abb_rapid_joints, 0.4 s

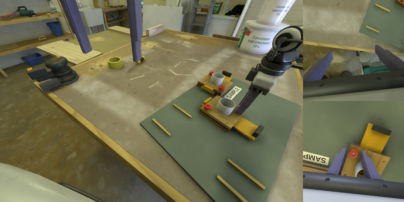R joints 105 26 -109 63 -72 85 146, 588 -209 942, 0 0 -100, -93 37 0, 44. L joints 154 37 -122 93 -42 101 -134, 385 215 1190, 0 0 -100, 0 -100 0, 128. Torso joints 326. Base. Camera 148 27 1300, 68 24 -69, 33 -94 0
T_ROB_R: MoveAbsJ [105.0,26.0,-109.2,62.9,-72.3,85.4,145.9], vmax, fine, tool0;
T_ROB_R: g_MoveTo 44.1;
T_ROB_L: MoveAbsJ [154.1,37.2,-122.2,93.1,-42.2,100.8,-134.1], vmax, fine, tool0;
T_ROB_L: g_MoveTo 128.0;
Set_torso [326.3];
Set_base [0.0,0.0,0.0];

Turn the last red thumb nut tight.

T_ROB_R: MoveAbsJ [111.0,26.7,-106.6,63.1,-70.1,92.5,142.6], vmax, fine, tool0;
T_ROB_R: g_MoveTo 54.1;
T_ROB_L: MoveAbsJ [154.1,37.2,-122.2,93.2,-42.2,100.8,-134.0], vmax, fine, tool0;
Set_base [-0.1,0.0,0.0];
